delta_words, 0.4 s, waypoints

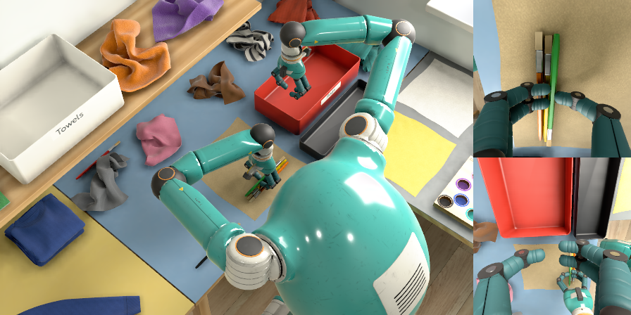R 109 1431 1238, 0 100 -1, 76 -1 -65, 18, tips 0 -18 129, 12 17 130, -12 17 131. L 17 1605 1025, -1 100 1, -76 -1 65, 6, tips 0 12 129, 12 -10 130, -12 -11 130. Base. Camera 1614, -3 82 57, 100 4 0

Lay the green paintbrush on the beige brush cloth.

Rt500500500i500500500m500500500 L right 0 open 7t500504500i500496500m500496500
